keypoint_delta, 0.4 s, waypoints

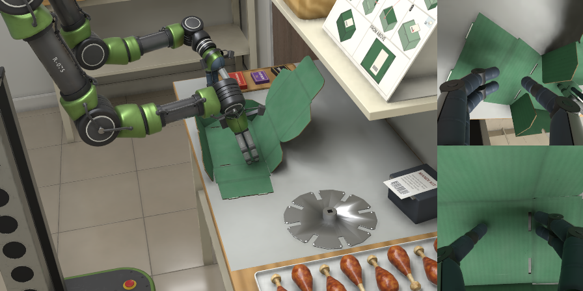R 13 975 1489, 25 97 1, 18 -3 -98, 68, tips 0 -42 144, 12 42 147, -12 44 145. L -51 933 1754, 25 90 -34, 52 -43 -74, 31, tips 0 25 146, 12 -24 146, -12 -23 146. Base. Camera 996, -4 54 84, 100 7 0

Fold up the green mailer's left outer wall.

R498515499498502502500499493t500499501i500500500m500498501 L494477546478478455503496477t500504500i500495500m500496500 B500500500
